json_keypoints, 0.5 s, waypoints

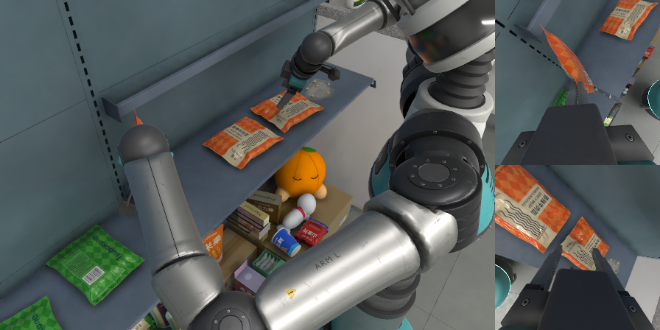R 354 -343 200, 39 -38 -84, 10 -89 45, 60. L 497 113 274, 42 -52 -74, -90 -32 -30, 2. Camera 125 575 799, 25 -69 -68, -94 -35 1
{"right": {"points": [307.7, -297.5, 301.2, 350.5, -307.4, 182.6, 358.3, -378.4, 218.2]}, "left": {"points": [446.0, 175.3, 363.2, 487.0, 109.2, 271.2, 506.9, 116.2, 277.7]}}

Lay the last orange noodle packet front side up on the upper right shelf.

{"right": {"points": [307.6, -297.4, 301.0, 350.4, -307.2, 182.4, 358.3, -378.2, 218.0]}, "left": {"points": [438.3, 67.5, 367.1, 494.8, 17.9, 273.1, 510.0, 15.0, 285.9]}}
